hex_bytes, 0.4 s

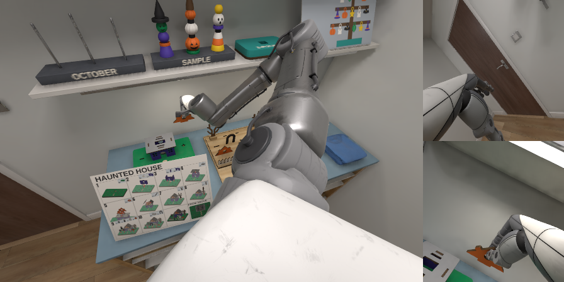R -137 493 638, -29 92 27, -30 -36 88, 0, tips 17 42 134, 18 57 136, 7 48 68, -11 46 60. L -584 527 -133, -39 89 24, 75 46 -47, 104, tips 9 10 133, 25 -112 135, 6 -113 135, -11 -113 131. Base. Head -58 47. Camera 1569, 0 73 68, 100 0 0

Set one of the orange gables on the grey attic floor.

B26812A707A88097CFFFF8008007F48008008008008008008008008007FE7FE804800800800000800800800800800800800800800800800800800800800800800
